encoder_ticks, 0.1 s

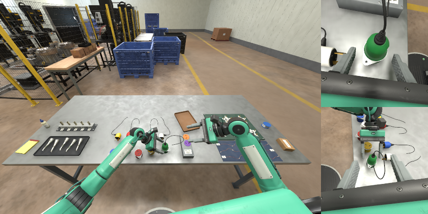R joints -1 36 7 134 81 -80 125, 444 -217 256, 35 77 -54, 93 -19 32, 63. L joints 28 11 -45 89 -115 74 -57, 511 -83 44, -12 -70 -70, -98 17 -1, 73. Torso joints 772. Camera 138 -15 721, 75 -12 -65, -16 -99 0
2040,2459,2130,3567,2973,1142,3475,63,2364,2178,1535,3061,738,2894,1397,73,772

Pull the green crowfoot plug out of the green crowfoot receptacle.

2040,2459,2131,3567,2973,1142,3474,63,2357,2161,1526,3037,724,2875,1388,73,772
